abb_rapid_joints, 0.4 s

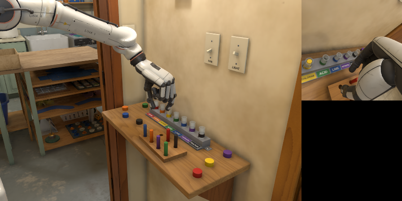R joints -2 31 81 -56 62 61, 768 -81 136, 0 0 -100, 56 -83 0, 22, tips 22 36 177, 22 97 178, 9 61 104, -14 56 92, -30 56 84. Torso joints 483. Camera 161 -786 528, 58 73 -37, 78 -62 -1
MoveAbsJ [-1.5,31.4,80.5,-56.0,62.0,61.0], vmax, fine, tool0;
g_MoveTo 22.1;
Set_thumb [21.9,35.9,176.9];
Set_index [21.8,97.4,178.1];
Set_middle [8.5,61.3,104.3];
Set_ring [-13.8,55.8,91.9];
Set_little [-30.4,56.0,83.6];
Set_torso [482.9];

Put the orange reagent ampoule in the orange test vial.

MoveAbsJ [2.0,21.9,97.9,-57.2,53.1,67.1], vmax, fine, tool0;
g_MoveTo 21.8;
Set_thumb [21.7,36.1,176.9];
Set_index [21.8,96.4,178.1];
Set_middle [8.3,61.6,104.9];
Set_ring [-13.6,56.3,93.3];
Set_little [-29.7,55.3,84.4];
